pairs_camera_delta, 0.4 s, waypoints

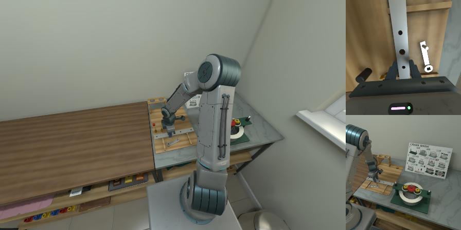R -23 129 801, 0 70 72, 24 69 -68, 32. Base. Head -14 46. Camera 697, 0 -70 -72

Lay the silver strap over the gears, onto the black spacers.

position x=+14 y=-41 z=-41 rotation rx=+0.1 ry=+0.0 rz=+0.0 grip=-9 | base forward=+0 left=+0 turn_left=+0.0
